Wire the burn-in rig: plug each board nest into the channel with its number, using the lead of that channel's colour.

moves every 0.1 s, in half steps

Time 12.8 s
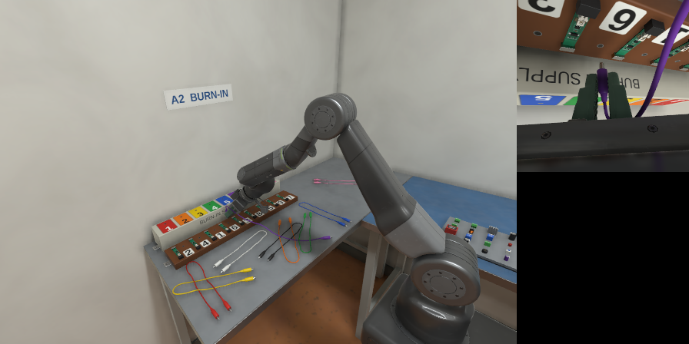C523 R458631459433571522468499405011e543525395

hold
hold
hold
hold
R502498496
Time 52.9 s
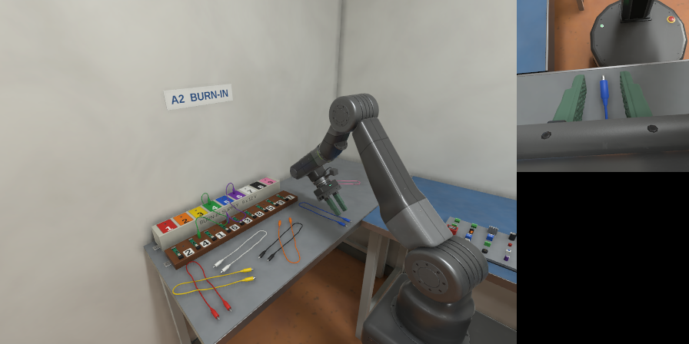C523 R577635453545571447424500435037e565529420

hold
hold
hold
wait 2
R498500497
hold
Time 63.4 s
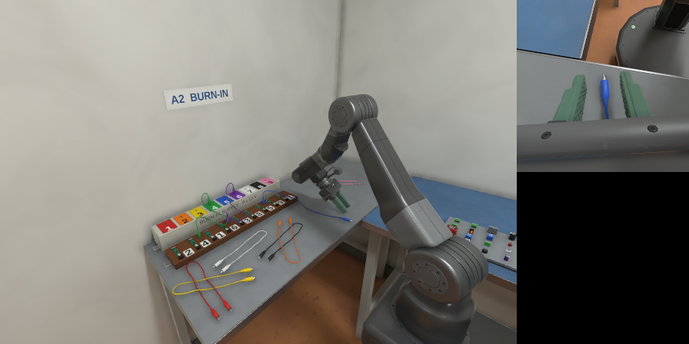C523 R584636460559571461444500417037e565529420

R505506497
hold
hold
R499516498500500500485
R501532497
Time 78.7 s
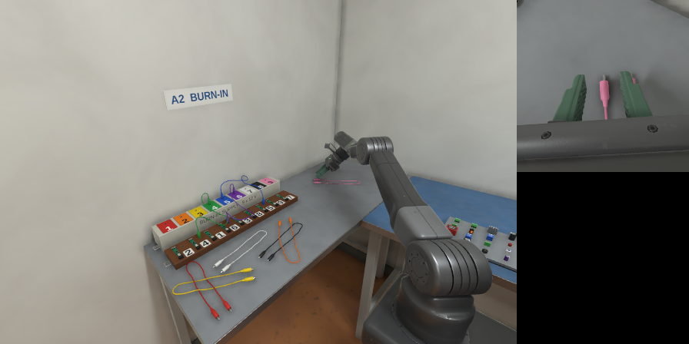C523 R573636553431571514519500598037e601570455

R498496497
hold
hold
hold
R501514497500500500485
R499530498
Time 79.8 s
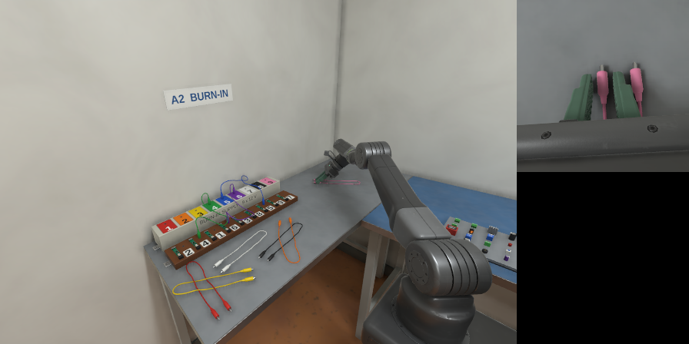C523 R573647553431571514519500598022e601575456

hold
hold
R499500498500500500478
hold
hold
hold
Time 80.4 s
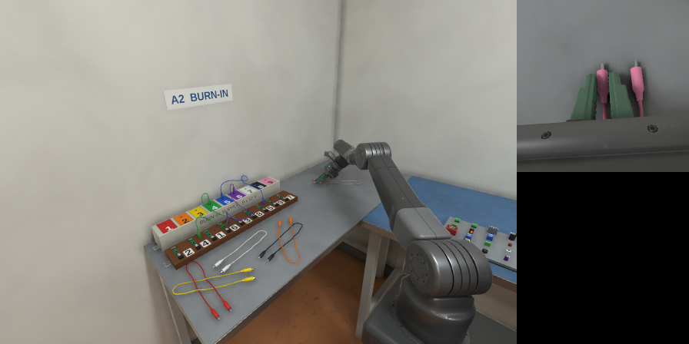C523 R573647553430571514519500598011e601575456

hold
hold
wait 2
R498472497502498499500
R493442493506496498500
R479424480519484496500
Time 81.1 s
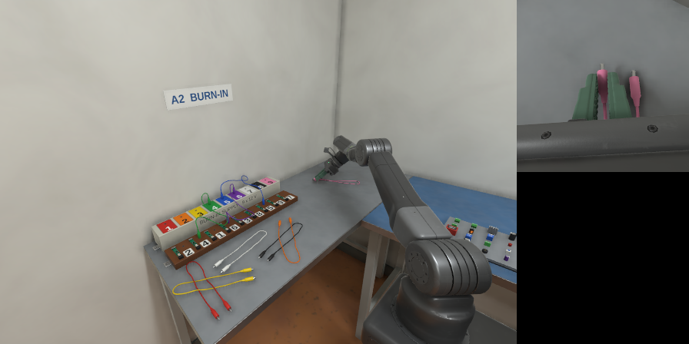C523 R572642553431571514518498598010e600571455

R467428469533472492500
R456452464541464489500
R451478461544460487500
R453492459544460487500
R453492459546460486500
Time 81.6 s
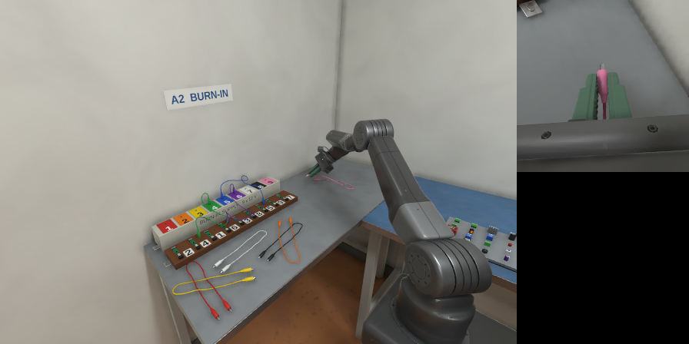C523 R561631544432571518484462591010e594552446

R454492461546460486500
R453492459546460486500
R453492459543460485500
R451492461545460484500
R452492462545460484500
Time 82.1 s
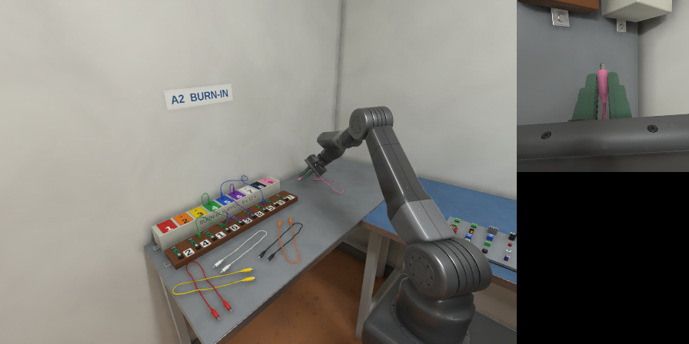C523 R548630534435572524448434554010e587540437

R454492461544460482500
R454492461544458482500
R453492459542458481500
R453492459542460481500
R453494459542460481500
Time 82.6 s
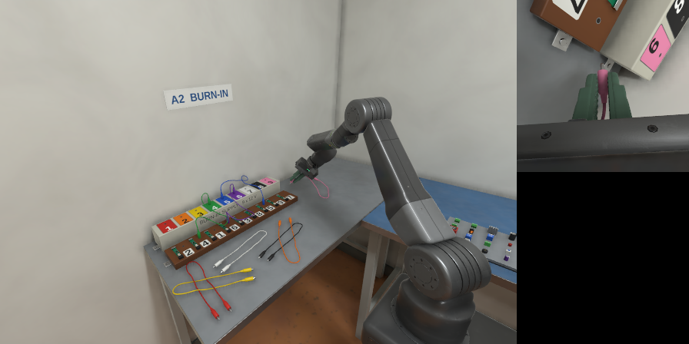C523 R533628522437572530424435495010e580532429

R454492461542460481500
R454492461544460480500
R454492461543460478500
R453494459540460477500
R451492461540460477500
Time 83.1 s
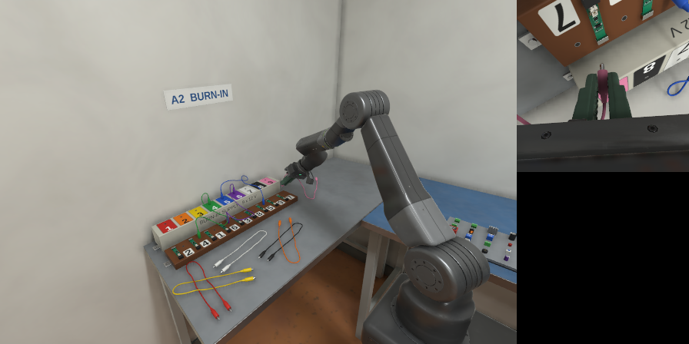C523 R522627513439572534424460449010e573526421

R452494462542460476500
R454500461540462477500
R458512463537464480500
R470528474528474484500
R484540484516486492500
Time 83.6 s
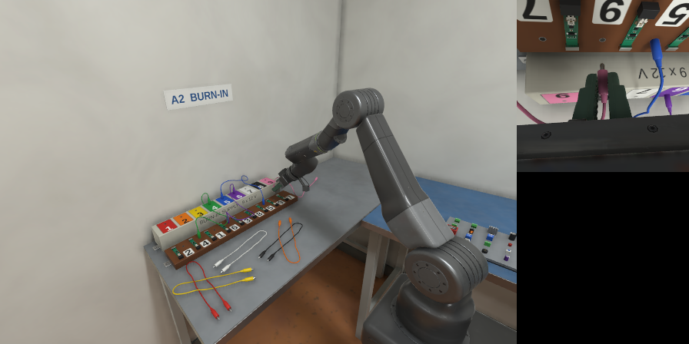C523 R510631504441571539443498418010e567524415

R493528493
R501508497502498499500
hold
hold
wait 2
R500498500
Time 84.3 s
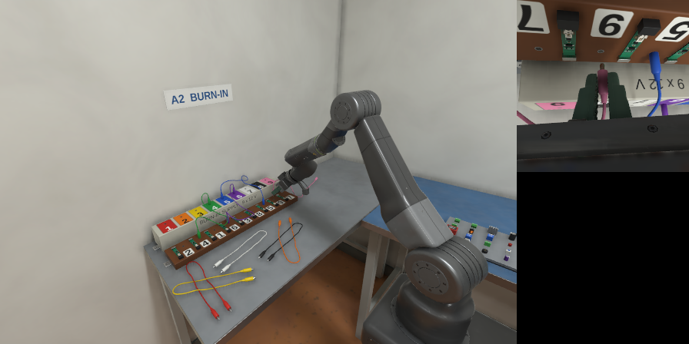C523 R510633503441571539444500417010e566526416

hold
hold
hold
R501508497502500499500
R502518499
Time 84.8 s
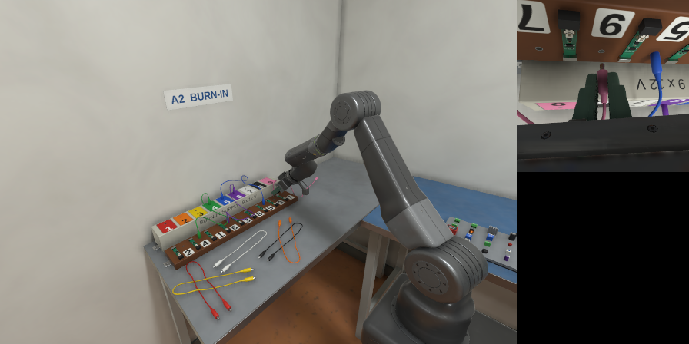C523 R510634504442571540444501417010e565526417

R502520499502500499500
R502514499
R499512498
R499512498
R501516497
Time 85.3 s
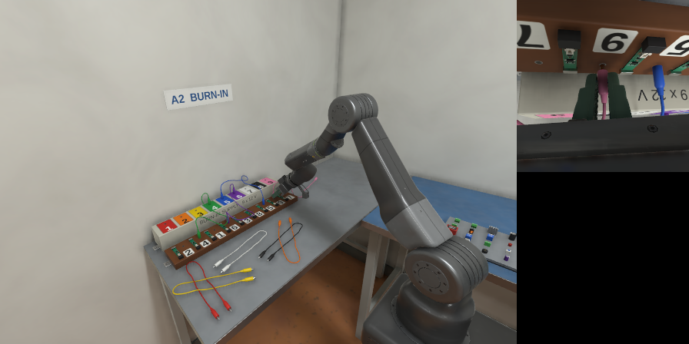C523 R510638504442570540444501417010e565528419

R501522497
R500524500
R500526500
R500522500
hold
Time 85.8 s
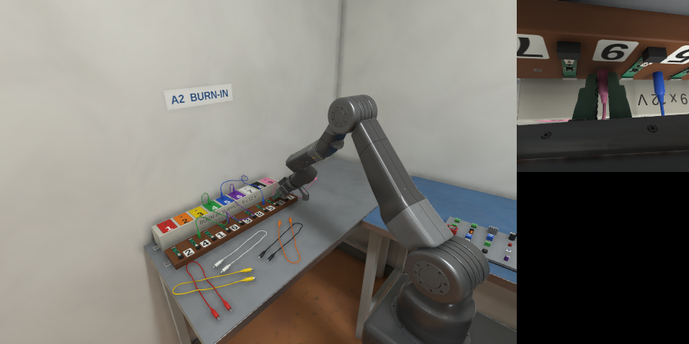C523 R510640504441570541445501417010e565529420

R500514500
R499506498
R499500498
R500498500
hold
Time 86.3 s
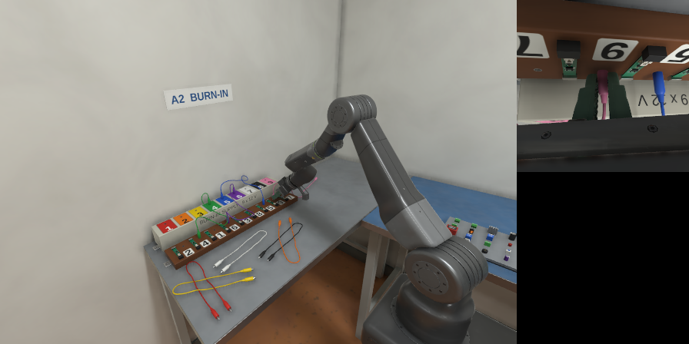C523 R510640504442571540444501417010e564529419

R500496500
hold
hold
R500498500500500500510
hold
hold
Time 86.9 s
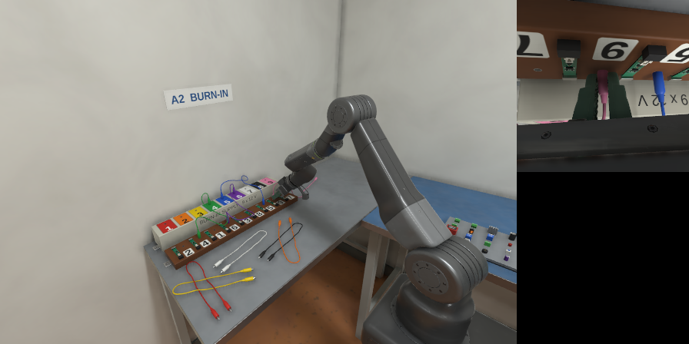C523 R510640504442571539445501417010e564529419

hold
hold
hold
R501498497503500501508
hold
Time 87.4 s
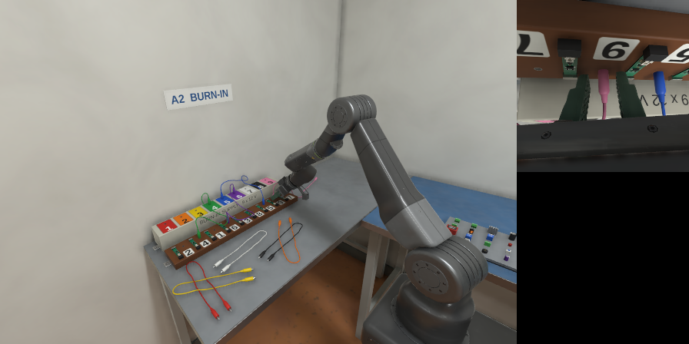C523 R509639504442571540445502417028e564529419

R501498497500500500500
hold
R505486494
R517466486
R536444485504498495500
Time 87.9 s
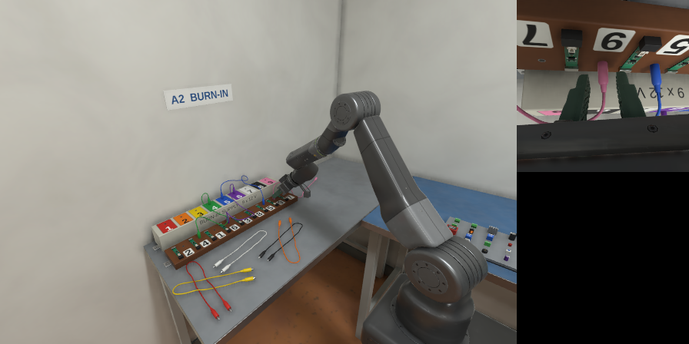C523 R512635502442571540445502417028e566526417

R555428492508494487500
R564436512516486474509
R565464538523478463500
R561488560526474453500
R560498566527472450500
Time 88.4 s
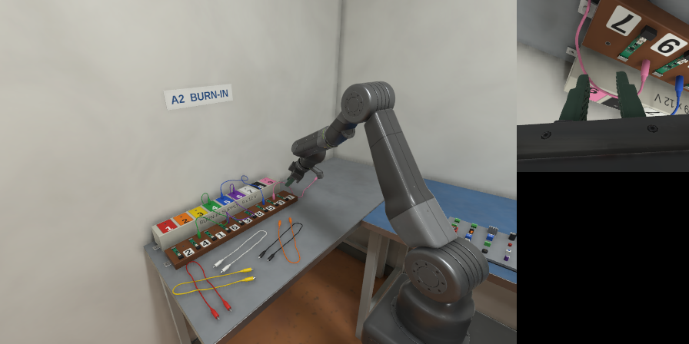C523 R527624509456578544462529412028e571520412

R557500565524472450500
R557502565524472450500
R556502568521470449500
R558500567518470449500
R557500565517470447500
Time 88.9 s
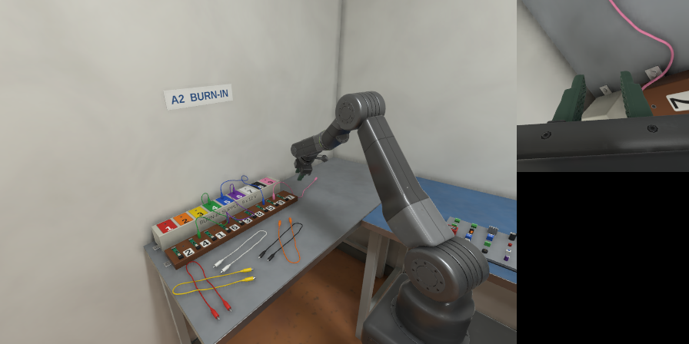C523 R545624530483584552513554417037e570527420

R556498564514470447500
R555498567512470446500
R557498565509470446500
R557498565507470447500
R556498564504472446500
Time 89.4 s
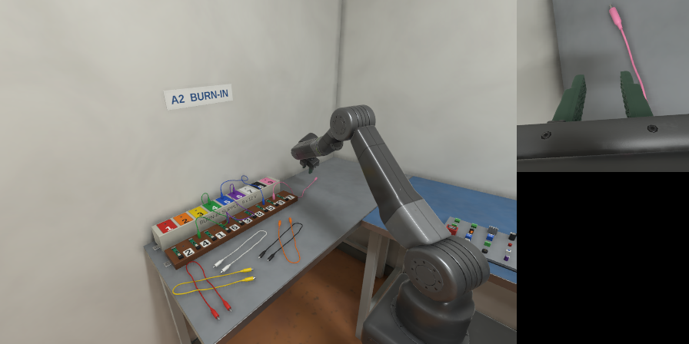C523 R560624548510581558561541432037e570537431

R556498564502472446500
R554498565500472444500
R553512560499474450500
R548536552498478455500
R533548538499484467500
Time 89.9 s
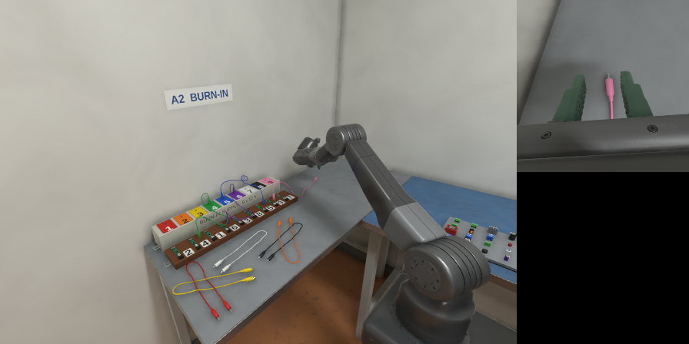C523 R574630565532572561586504450037e570554443

R514550517500492483500
R504536502501498494500
R501516497
hold
hold
hold
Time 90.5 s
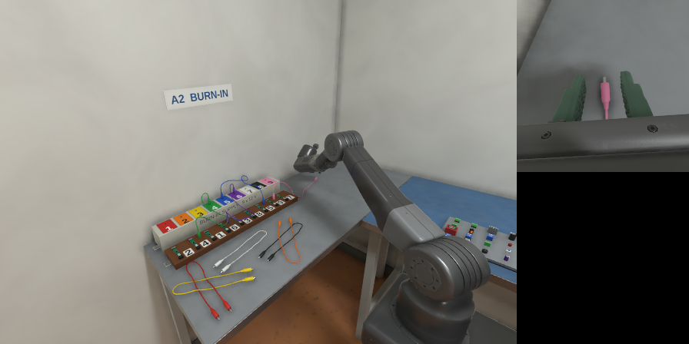C523 R575636566534571562588500452037e570561446

hold
R501512497500502500485
R499528496
R499538496
R499536496
R501532497500502500500
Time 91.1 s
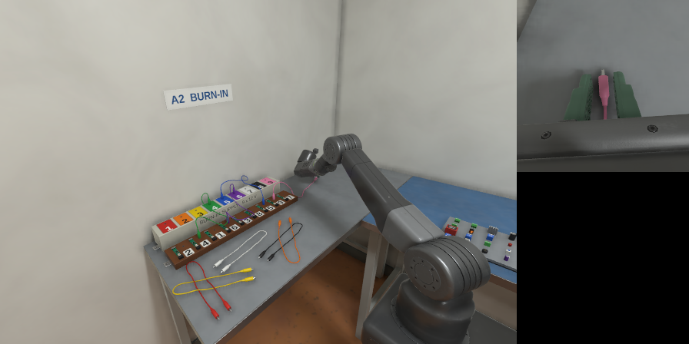C523 R575644566535571562587500451022e569564448

R501524497
R499512498
hold
hold
R501500497500500500478
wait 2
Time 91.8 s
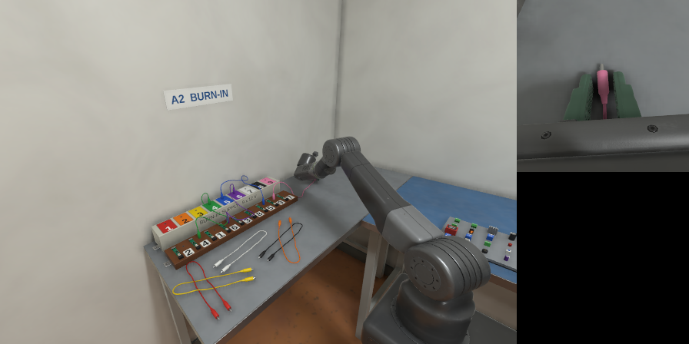C523 R575647566535571561587500450022e569567449

hold
hold
hold
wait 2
R494474495502502506500
R482448491503506515500
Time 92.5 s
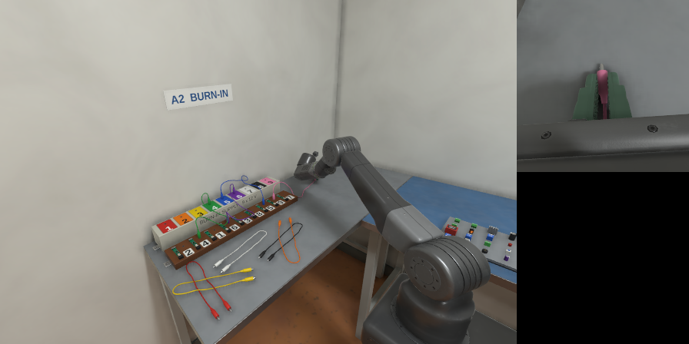C523 R575646566535571561586502450010e569565448

R460438481507516532500
R439450471510526546500
R427460468509532552500
R427470468508534555500
R428474469507532556500
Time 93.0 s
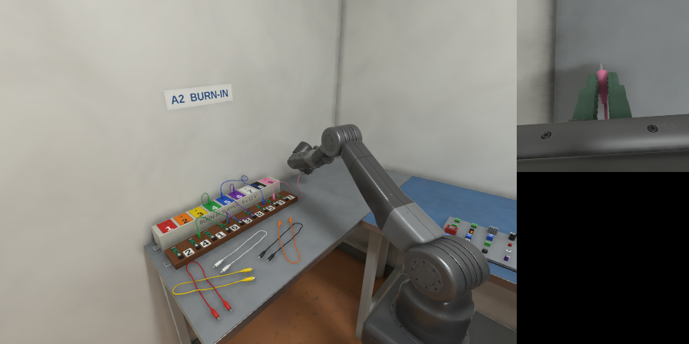C523 R559634559518577561563538433010e566553441

R430474468504532555500
R427472468501534555500
R426474466500534556500
R429474466497534556500
R429472466494534555500
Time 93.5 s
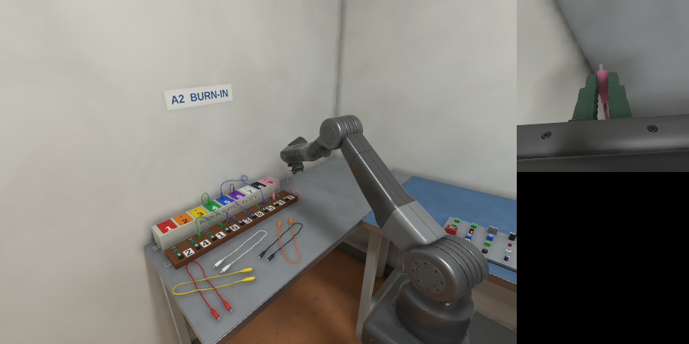C523 R539627551496580560512560421010e562544433

R427474468491534554500
R427472468491534554500
R429472466488534554500
R430472468486532553500
R428472469483532553500
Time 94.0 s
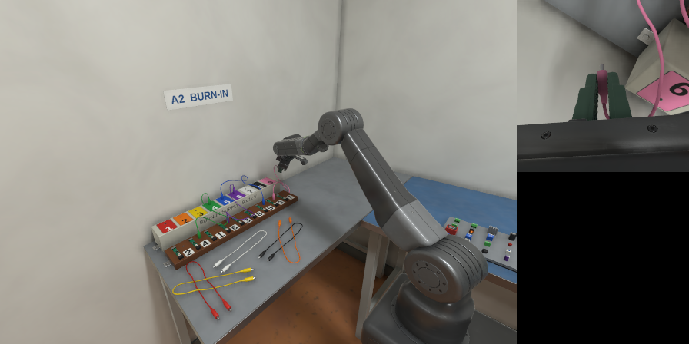C523 R519620543474578557457543421010e560539427

R430474468481532554500
R431480467480530552500
R435490469481528547500
R454514478487520533500
R474532486492510520500
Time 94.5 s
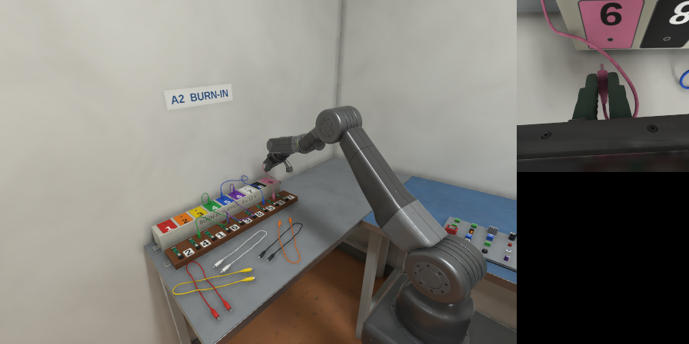C523 R502618535455571554426504433010e557537424

R488526493496504508500
hold
hold
hold
R503508498496500498500
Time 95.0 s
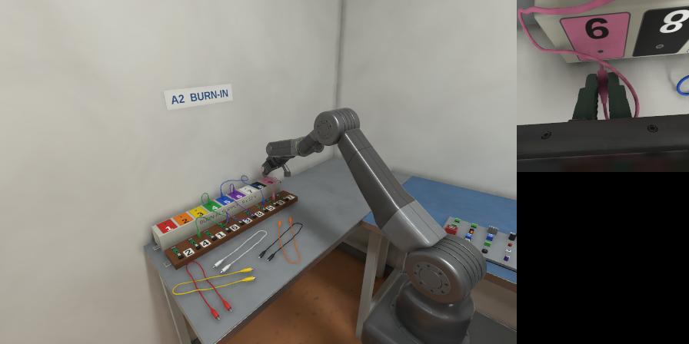C523 R500621535454571553425500434010e556538425

R503516498494500495500
R502516499
R501514497
R501512497
R502512499
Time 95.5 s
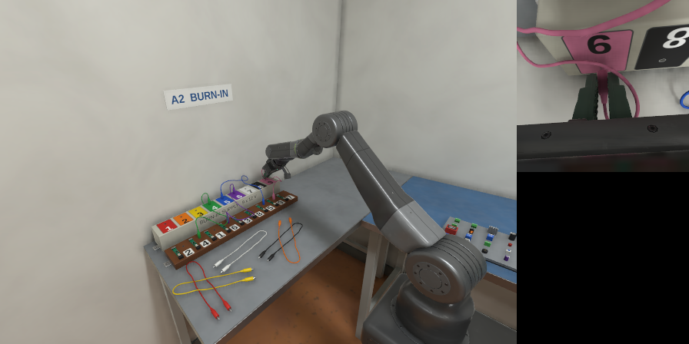C523 R500625535456573551425500434010e555540426

R502514499
R502520499
R502526499
R503528498
hold
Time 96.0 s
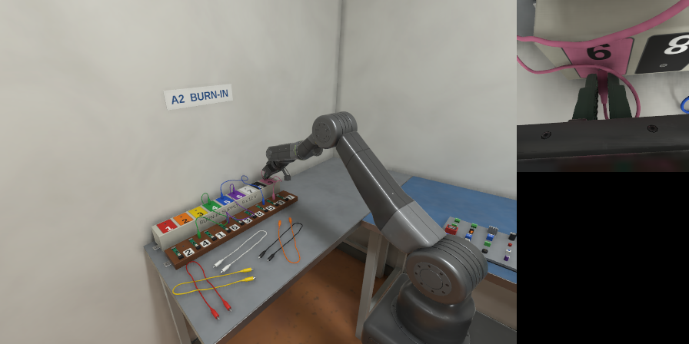C523 R500627535455572552425500434010e555541427

hold
R503512498
R503504498
R503498498
R503496498
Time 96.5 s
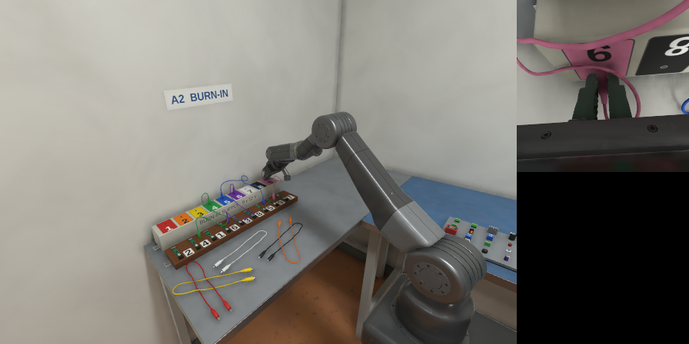C523 R500627535455573551425500434010e555541427

R503494498
hold
hold
R503496498500500500510
R503498498500500500518
hold
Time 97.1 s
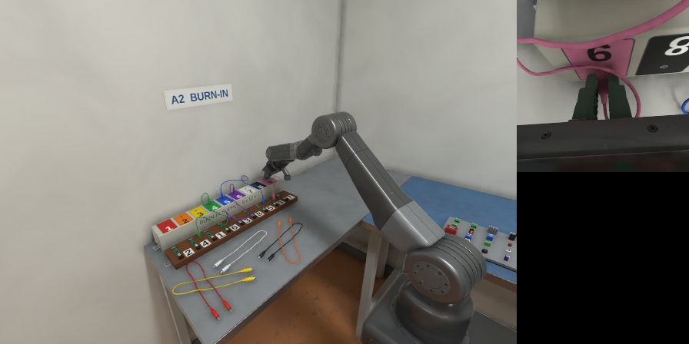C523 R500627535455573551425500434010e555541427

hold
hold
R502494496
R511474485
R519454468498500501509
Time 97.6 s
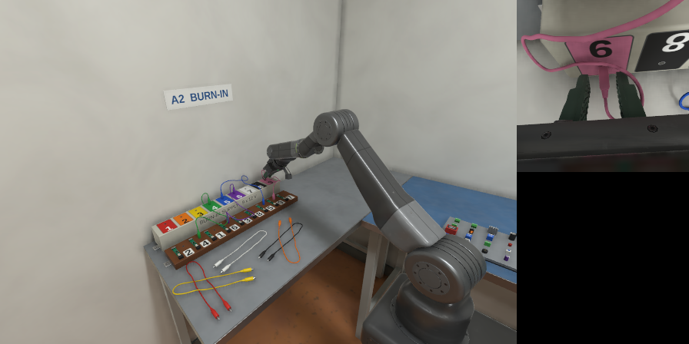C523 R502625534455573551425500434028e556539425

R518446437489504502500
R505452412477510506500
R481476394466516511500
R461502386457522512500
R450516384455524512500
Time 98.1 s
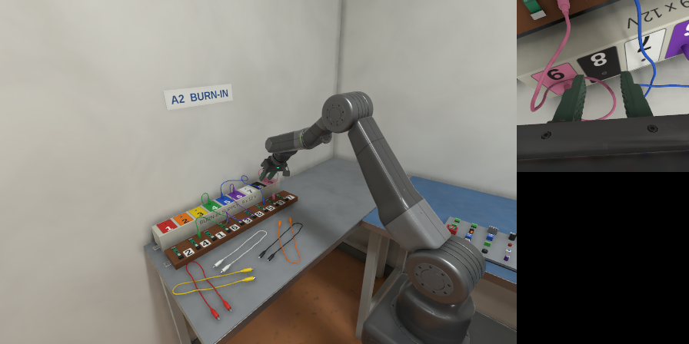C523 R498618507455582536417477449037e559526412

R450516384454524510500
R452516383452524508500
R452514383453526506500
R452512383455526504500
R452514383453526503500
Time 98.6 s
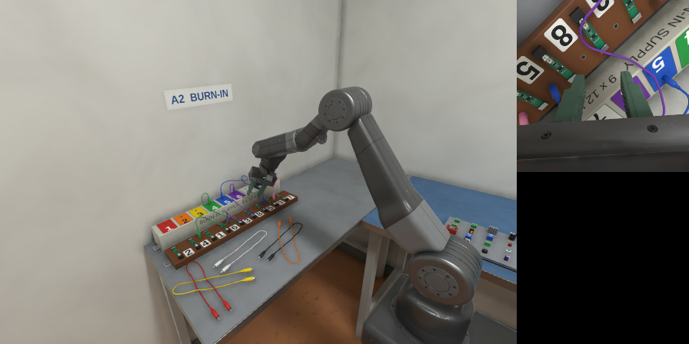C523 R484622475455589509411457486037e554522403

R450514384452526501500
R450514384453526498500
R453512385454526497500
R453510385453526496500
R453510385454526493500
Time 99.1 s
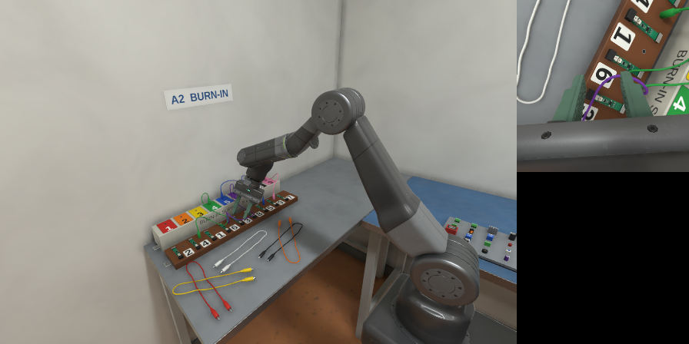C523 R471626443457588481412462528037e548522396

R453512385456526492500
R453510385454526490500
R452510387453526488500
R454516391457522486500
R460522402462520487500
